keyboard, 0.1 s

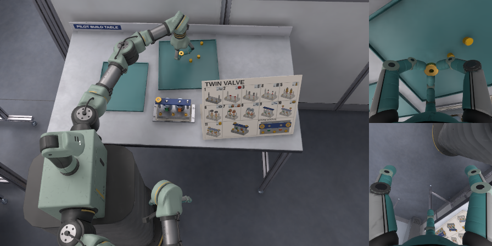R -74 1250 269, 0 100 0, -7 0 100, 142, tips 0 -82 147, 71 41 147, -71 41 147. L -45 1390 1102, 0 100 0, 99 0 14, 22, tips 0 21 132, 15 -9 132, -16 -9 131. Base. Camera 1436, -2 89 45, 100 2 0

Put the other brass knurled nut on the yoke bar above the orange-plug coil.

L> r7 s21 q8 x15 thumb 0 -1 -1 index -1 1 -1 middle 1 1 -1
